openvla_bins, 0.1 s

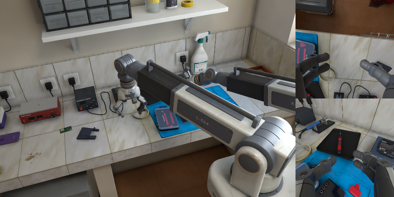R 153 -65 1423, -63 16 76, 61 -51 61, 34, tips 0 -26 145, 12 25 147, -12 26 147. L -72 65 1164, 6 81 59, -94 24 -24, 60, tips 0 39 137, 12 -38 138, -12 -38 138. Camera 896, -7 -81 -59

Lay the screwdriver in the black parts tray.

143 124 119 128 128 128 69 128 128 128 128 128 128 128 128 128 128 128 128 128 128 128 122 128 128 128 128 128 128 128 128 128
